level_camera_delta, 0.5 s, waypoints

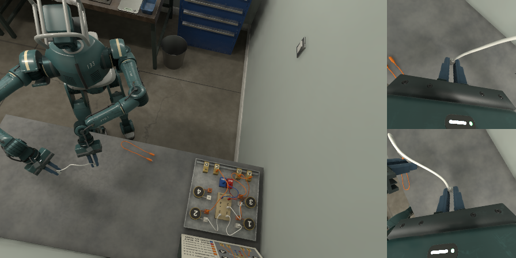R -503 1161 273, 49 84 -24, -44 0 -90, 11. L -350 1202 325, 18 80 -57, -95 0 -31, 11. Base. Camera 2203, 11 91 41, 99 -12 0

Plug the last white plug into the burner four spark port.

R504507501499489496490 L511497500500498500490 B500500500
